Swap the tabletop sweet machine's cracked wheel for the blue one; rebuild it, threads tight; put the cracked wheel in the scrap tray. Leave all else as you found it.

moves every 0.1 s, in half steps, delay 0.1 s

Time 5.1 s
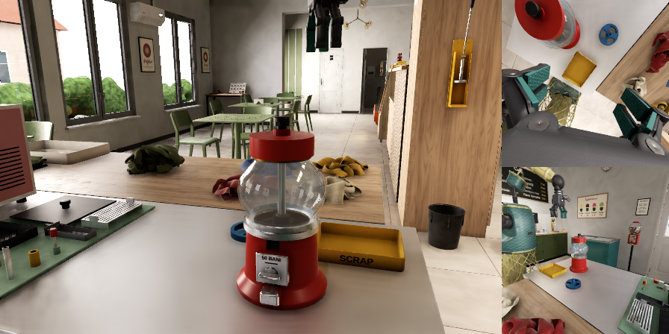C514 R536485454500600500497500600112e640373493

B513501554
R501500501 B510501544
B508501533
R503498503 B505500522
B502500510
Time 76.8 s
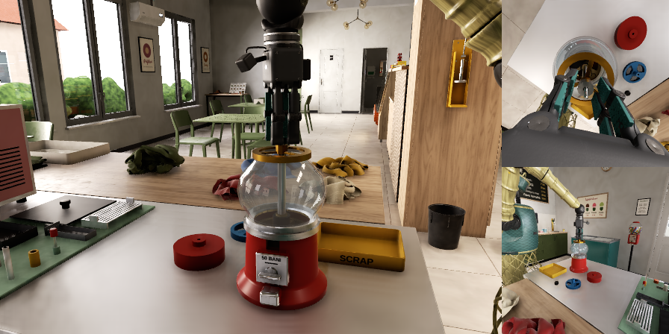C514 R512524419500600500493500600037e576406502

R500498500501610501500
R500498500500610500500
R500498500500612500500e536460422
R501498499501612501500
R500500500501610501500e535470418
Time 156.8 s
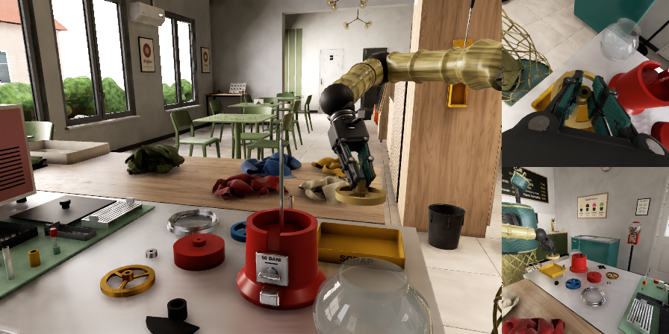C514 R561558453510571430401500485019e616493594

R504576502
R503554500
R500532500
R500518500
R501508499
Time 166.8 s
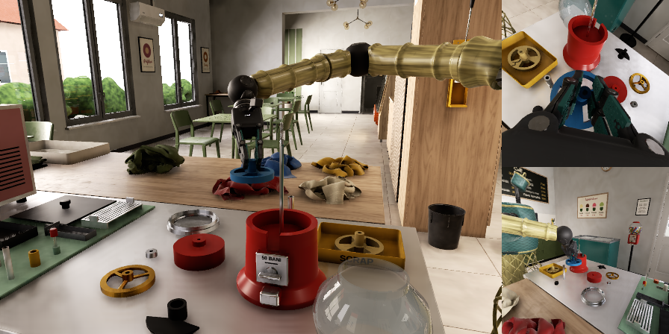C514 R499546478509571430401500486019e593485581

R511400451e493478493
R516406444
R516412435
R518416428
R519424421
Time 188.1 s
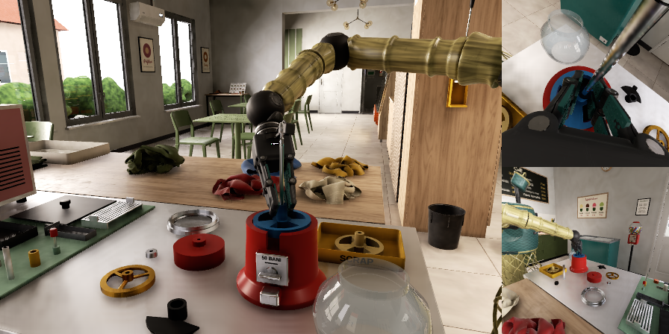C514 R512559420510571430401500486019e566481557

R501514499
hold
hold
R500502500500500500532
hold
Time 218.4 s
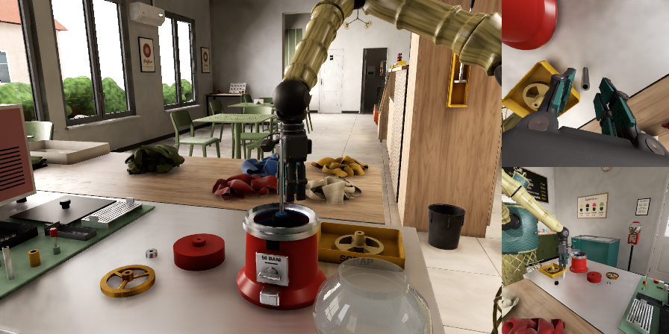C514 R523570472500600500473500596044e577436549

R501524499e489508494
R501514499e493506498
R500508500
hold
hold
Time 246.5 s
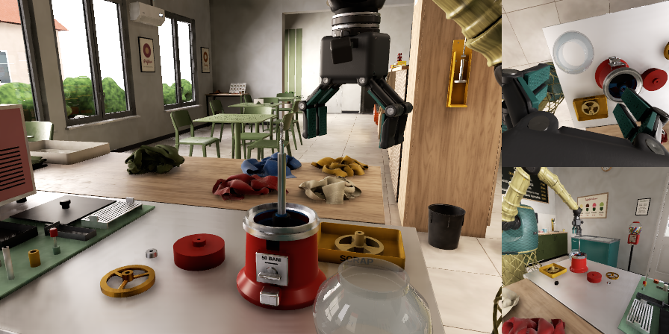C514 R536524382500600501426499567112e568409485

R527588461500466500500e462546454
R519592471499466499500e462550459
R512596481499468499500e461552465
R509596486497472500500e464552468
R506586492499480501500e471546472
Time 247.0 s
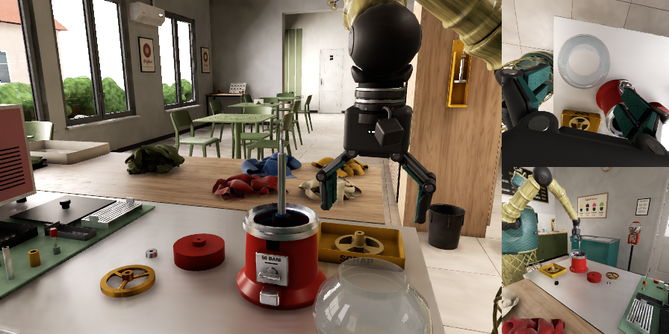C514 R541549374500600502409500541112e558421472

R503570497499488501500
R503552500
R501536501
R500520500
R500512500500500500500
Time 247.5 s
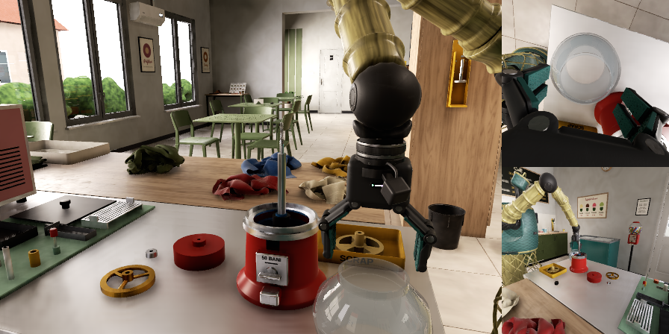C514 R542564373500600501406499533112e553430465

hold
hold
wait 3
R500502500
hold
R500500500
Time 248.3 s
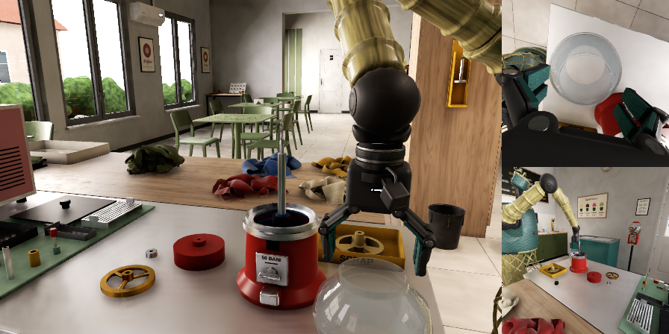C514 R542565373500600501406499533112e552431465

hold
hold
R500506497
R500514494
R500522494499500499500
R500522497e492516497
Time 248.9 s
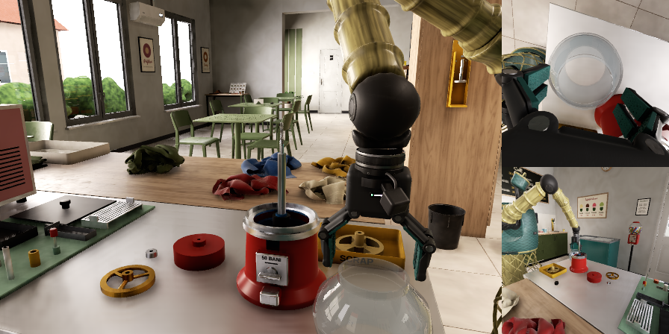C514 R542567372500600501406500533112e552432464

R500516500e493512498
R501508501e497506497
R503504500e499502499
Re500500500
hold
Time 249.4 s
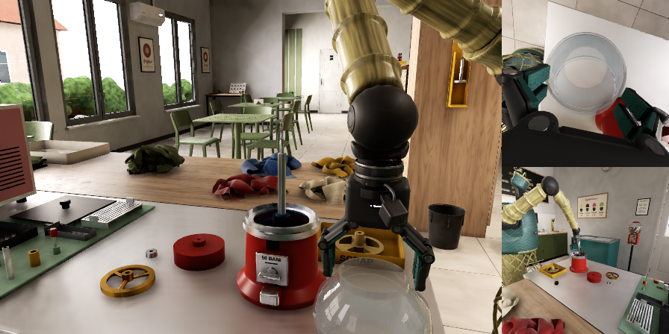C514 R542571372500600500406500533112e551435463

hold
R500498500500500500474
hold
hold
hold
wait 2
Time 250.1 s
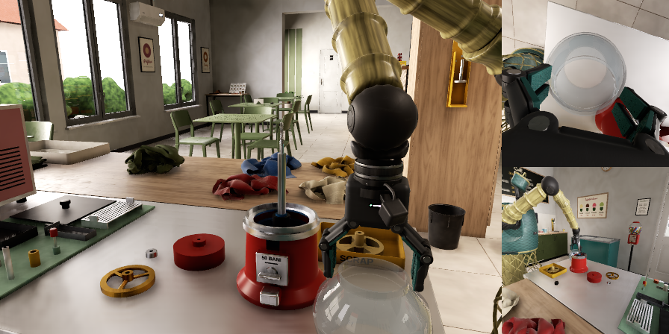C514 R542570372500600500406500533100e551434463

R501502499
hold
R501494499
R500482500
R500458500e511478514
R500428500501502501500e518466527
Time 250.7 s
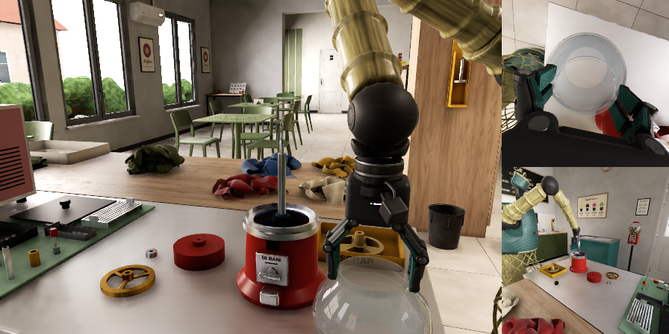C514 R542569372500600500406500533098e551434463

R500406500500504503500e524456535
R499396501500506500500
R497392503500508500500
R497392503500512500500e533452538
R497392506500516500500e531456539
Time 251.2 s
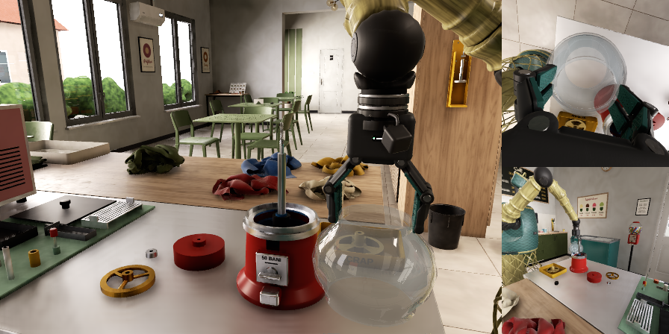C514 R542545373500600500407500538098e558421472

R494390508500518500500e534454536
R490392512500518500500e537454534
R491392514500518500500e539458532
R490392518500520500500e539462535
R485396525500520500500
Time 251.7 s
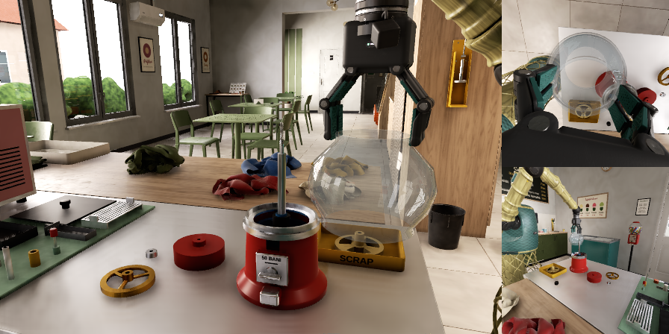C514 R540516375500600500415500552098e568409482

R479400531500518500500
R475402537500518500500e534472539
R470408547500520500500e531480545
R463420560500520500500e530484549
R455440572500520500500e524492552
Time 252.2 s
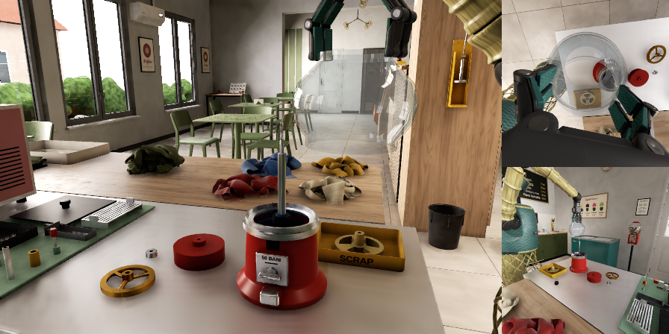C514 R534489385500600500425500567098e578401493

R451460582503520500500e517500556
R448488585503520500500e508508555
R448518585500520500500e503516552
R452548578500518500500e496522545
R461570564501518501500e488524534
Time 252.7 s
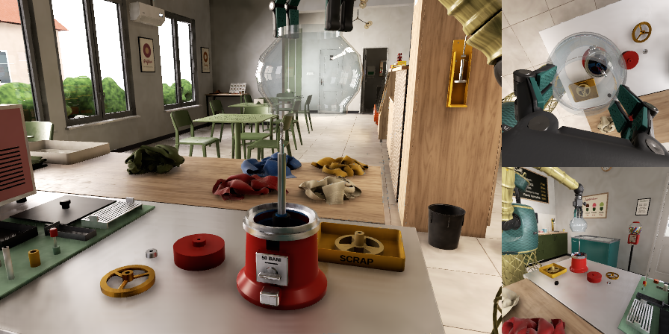C514 R521482406500600500439500579098e581402508

R473586545501518501500e482524519
R482596531501518501500e479524509
R489602521500516500500e476526501
R491604514500512500500e472528494
R495598510500508500500e472528491
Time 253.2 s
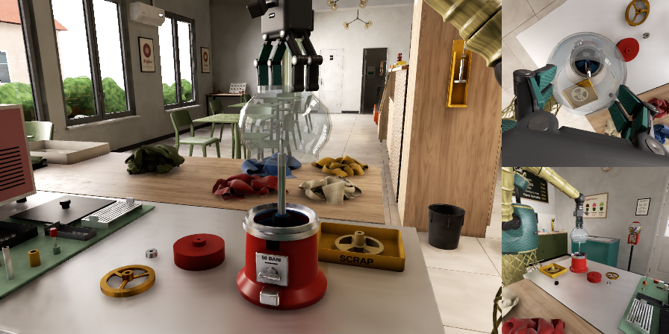C514 R514506418500600500453500588098e576409513

R498588504500506500500e473524489
R501568501e476520489
R500546500e483514491
R500528500e490510495
R501516499e494506497
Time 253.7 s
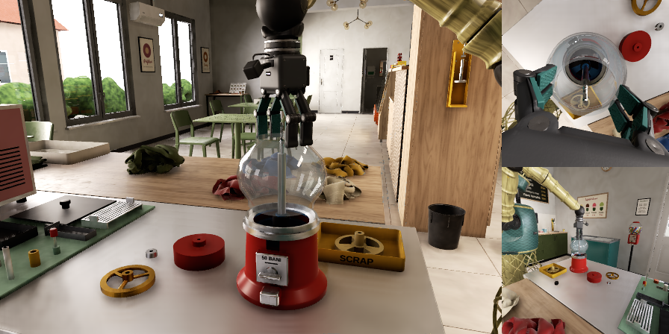C514 R513528420500600500457500590098e570415510

R501506499e497502500
Re499500501
hold
hold
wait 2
R501500499
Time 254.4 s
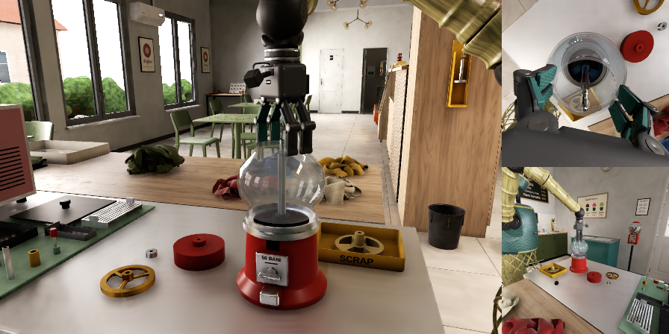C514 R513530420500600500457500590098e568416510

R502502496
R502504496
R501506499
R500508500
R500508500
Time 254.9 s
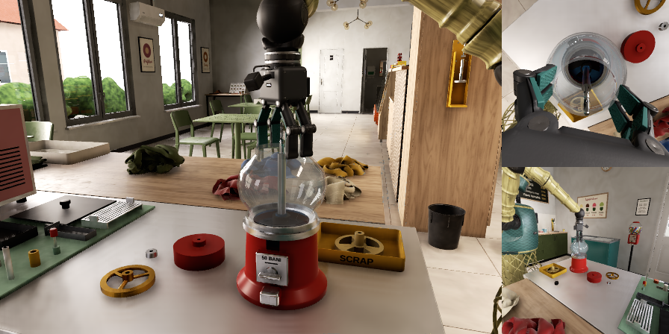C514 R513532419500600500457500590098e568416509

R501508499
R501508499
R500508500
R500508500
R500498500
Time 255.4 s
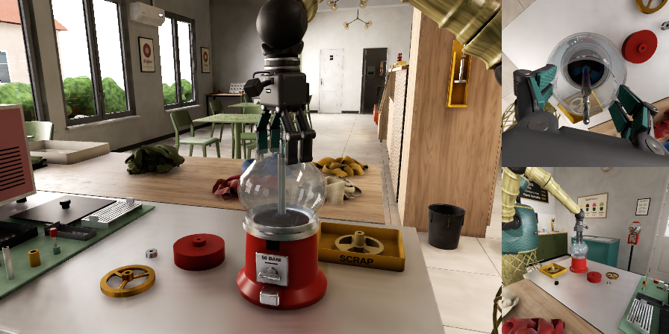C514 R513534419500600500457500590098e567417509

hold
R501498499
hold
hold
hold
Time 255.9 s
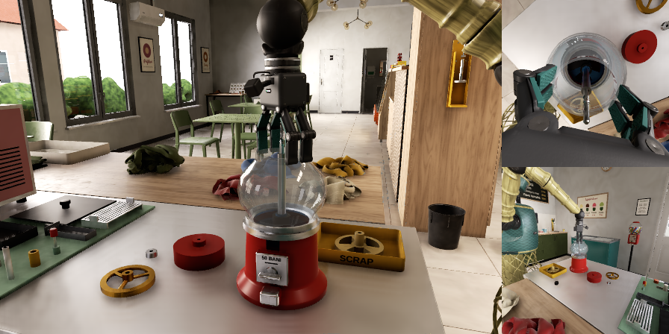C514 R513534419500600500457500590098e567417509

R500498500501502501514
hold
R501500499
R503498500500498500500
R500488500
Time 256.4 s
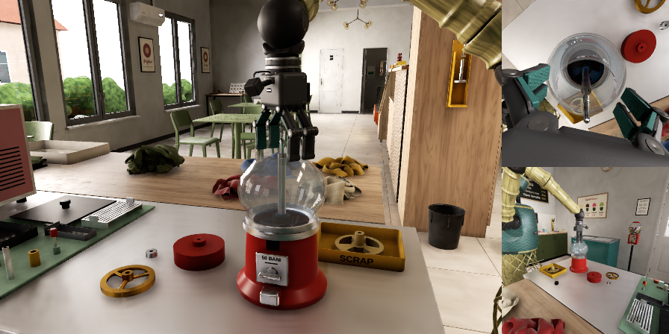C514 R513534419500600500458499591112e567417508

R500474500
R496456498
R486446500e512490510
R458456502500496500500e497506506
R431478505500492500500e480522494
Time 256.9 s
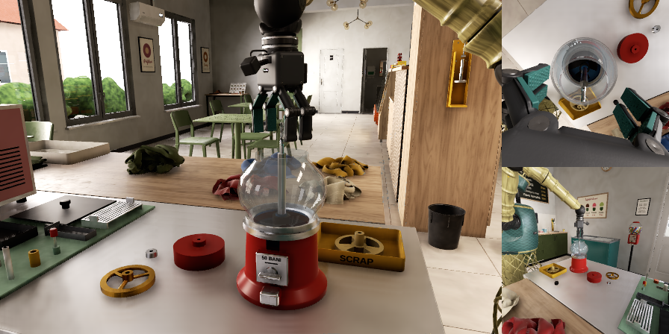C514 R511524420499600500457500590112e570414510

R406500506500488500500e466536485
R397512504500484500500e457546480
R395522505500480500500e453554476
R397528507500478500500e453558473
R399534507500476503500e454560472
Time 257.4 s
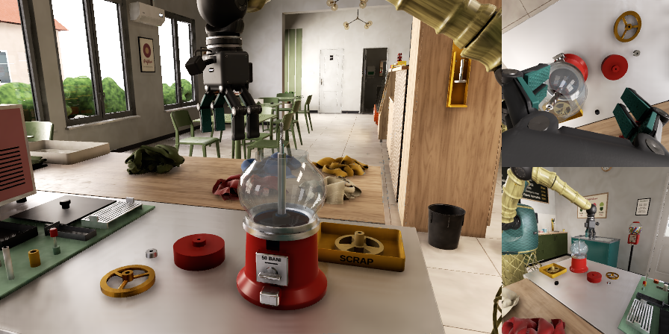C514 R485526421501600500444500583112e561424506

R399538504500476503500e456562468
R402544504500476503500e454566463
R405552504500476503500e457570461
R411558505500476503500e459574459
R415566506500476503500
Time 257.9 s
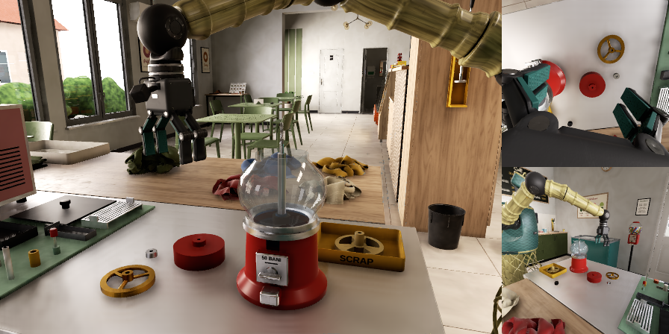C514 R458537423501600500427501569112e549442497

R422574505500476503500
R428582502500476503500
R438588501500476503500
R448594503500478503500e476590463
R459600503500478503500e480588464
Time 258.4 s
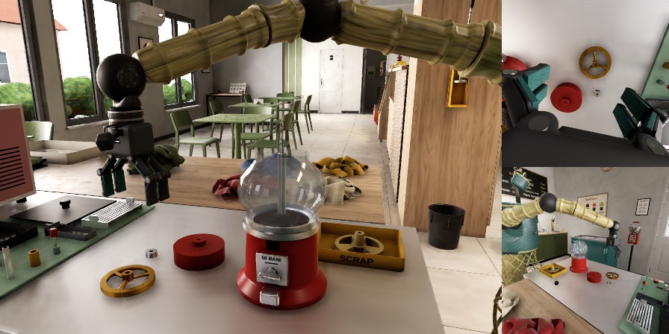C514 R439558425501600500414501551112e539465484

R469602502500482503500e485582467
R482596498501488504500e489570474
R490586498501492504500e495558483
R496564498e496542487
R499544499e496530490
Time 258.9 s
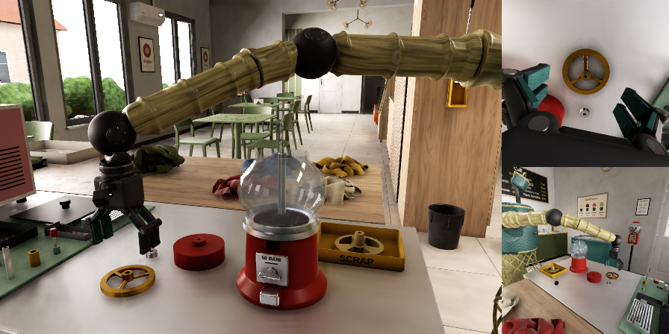C514 R433583425500600500408500539112e535486476

R499524499
R501514499
hold
hold
hold
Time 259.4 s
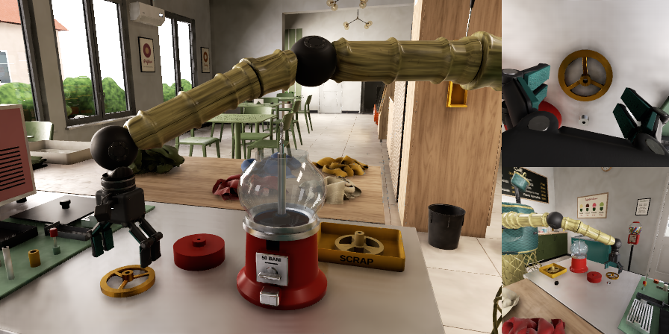C514 R433588425500600500408499539112e535491474

R500510497500500500460
R500518494500500500460
R502524496500498500460
R500524497500500500460
R500518500500500500480
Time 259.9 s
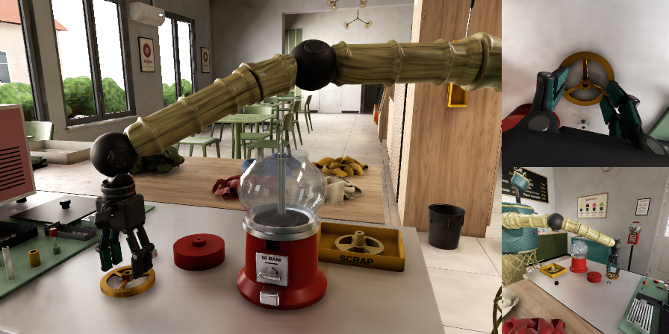C514 R433592424500600500408500539064e535493473

R500510500
R501504499
hold
hold
hold
R500498500500500500460
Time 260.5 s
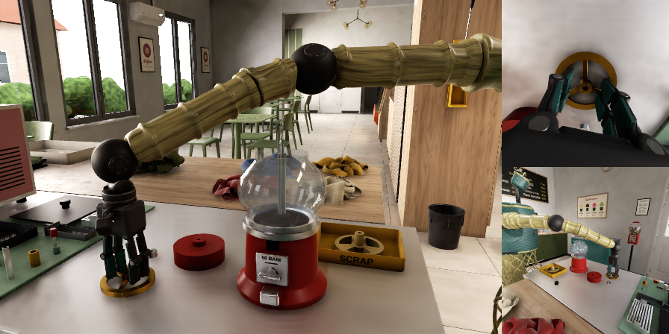C514 R433595424500600500408500539048e535495472

hold
hold
hold
hold
hold
R500492500
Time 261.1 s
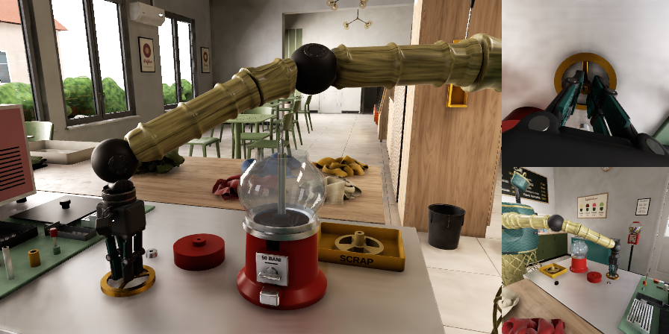C514 R433595424500600500408500539017e535495472

R501480499
R501454499
R501426499
R504404499500498500500e504442524
R510394499500494500500
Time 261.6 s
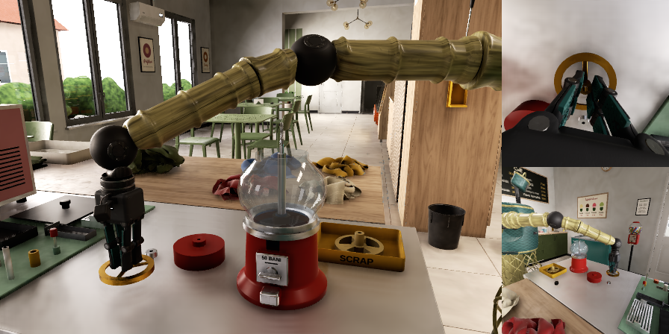C514 R433586424499600500408499539017e535489474

R514390500499490499500
R520392498500486497500
R526394498501484499500
R534396498501482499500e517430536
R542396498499482499500e520432544
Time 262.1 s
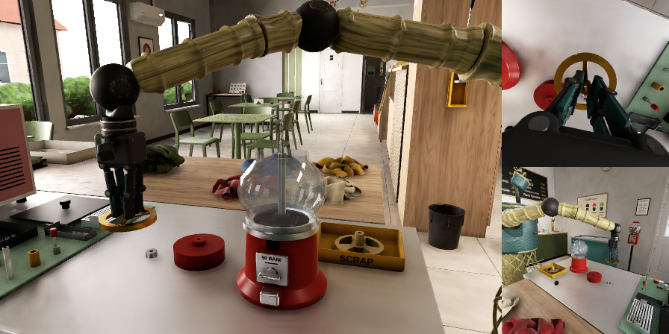C514 R437557424499600500404499529017e538469482

R548400499499482499500e524430543
R557404496501482499500e527430540
R565410493501482499500
R574416494500482497500
R578422495500482497500
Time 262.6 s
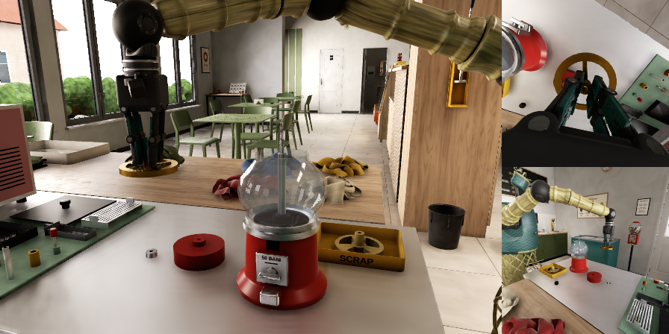C514 R451531423499600500401499513017e545449494

R584430495500482497500e537446551
R591436494500482497500e538452552
R594442494500482497500e538456549
R598448493500482497500
R601454493500482497500
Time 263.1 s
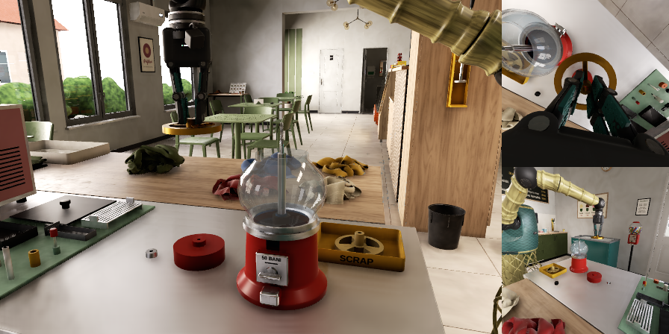C514 R473513422499600500400499496017e555434507

R603460493500482497500e540464545
R606468493501484499500e536472543
R606478493501488499500
R595492493500490497500
R577512494
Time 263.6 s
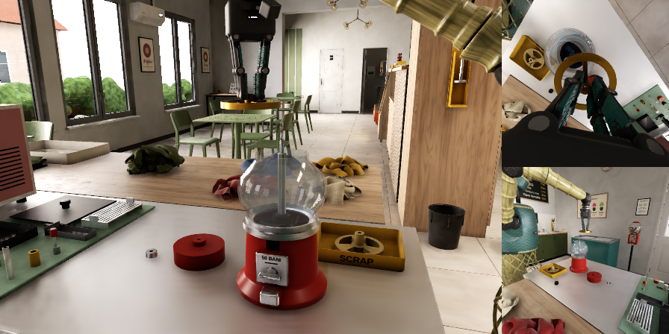C514 R501504420499600501402499482017e566424519

R548528496
R523534498e494514508
R507530499
R501520499
R500508500
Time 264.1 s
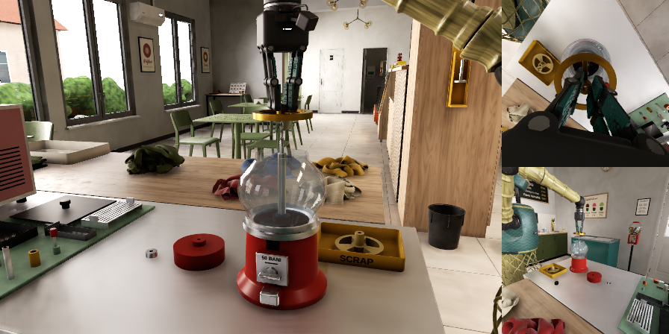C514 R513510419500600501402500479017e568424522

R501502499
hold
hold
hold
hold
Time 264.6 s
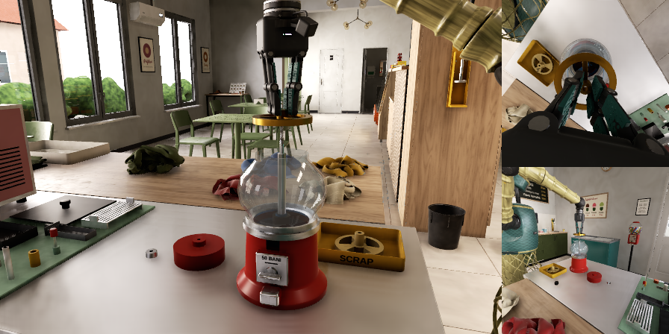C514 R513511419500600500402500479017e567425522

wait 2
R500500500
R500502500
R500504497
R500508497
R501510499
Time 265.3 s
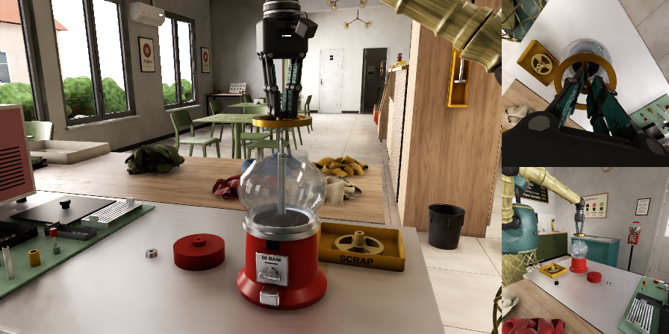C514 R512512419500600500402500479017e567425522

R500510500
R500508500
R500510500
R501510499
R501510499
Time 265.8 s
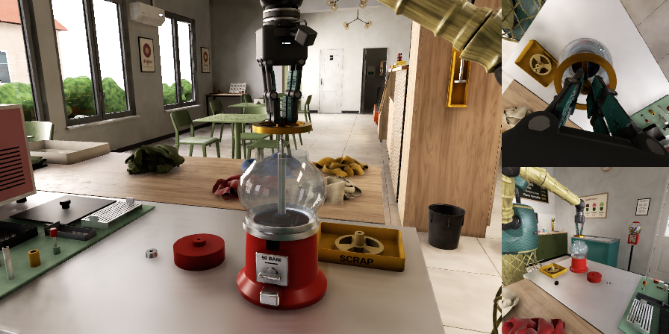C514 R512515419500600500402500479017e566425522

R501510499
R500510500
R500508500
R500508500
R501508499
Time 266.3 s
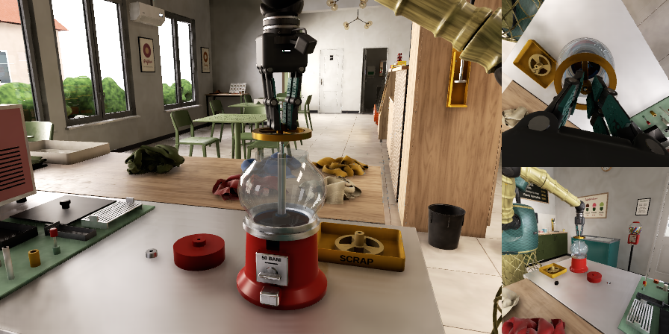C514 R512518419500600500402500479017e566426521

R501510499
R501510499
R500510500
R500508500
R501508499
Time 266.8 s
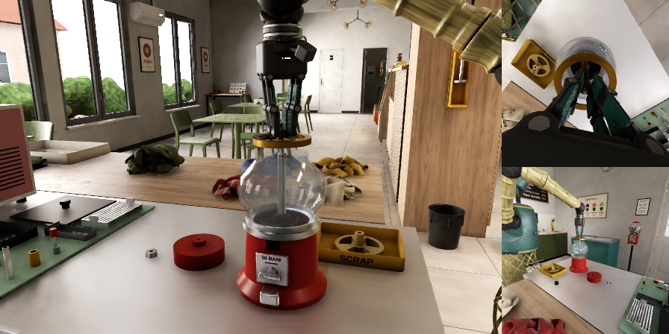C514 R512521419500600501402500479017e565427521

R501510499e496510504
R501510499
R500510500
R501510499
R501510499
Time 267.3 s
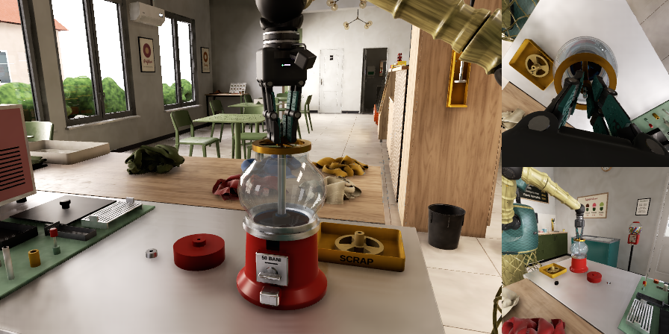C514 R512524419500600500402500479017e564429521

R501508499
R500508500
R500510500
R500510500
R501510499
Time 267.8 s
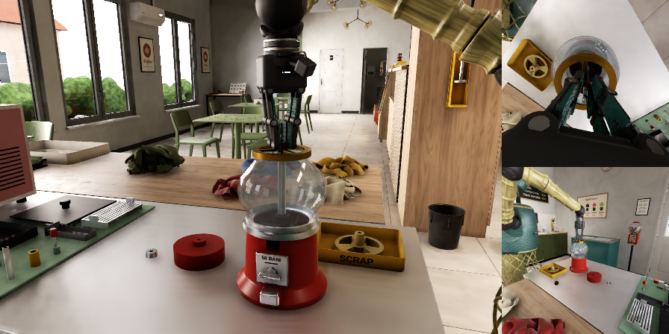C514 R512527419500600500402500479017e563430521

R501506499
R500498500
R500498500
hold
hold
hold
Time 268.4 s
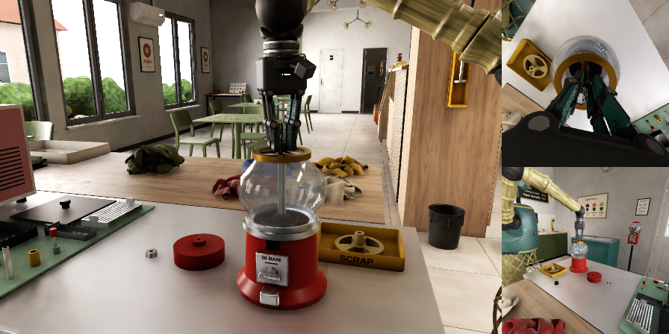C514 R512527419500600500402500479017e563430521

hold
R501500499500500500531
hold
hold
R500498500
R500488500
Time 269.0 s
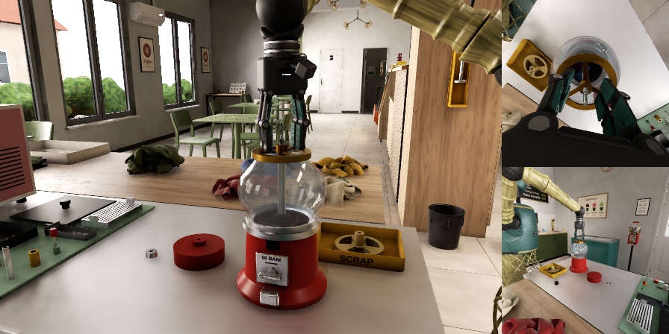C514 R512527419500600500402500479048e563430520

R500472500
R497446500500498500500
R493426504500496500500e517482509
R477426511500494500500e514488512
R456440520500492500500e505498509
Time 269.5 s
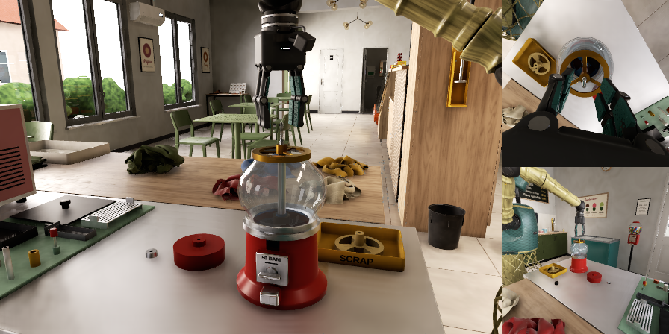C514 R511515420500600500403500477048e566426522

R430466531500486500500e494512505
R413490539500478500500e484526504
R408512543500474500500e476536501
R408522543500470500500e473542498
R410532541501468501500e470546495
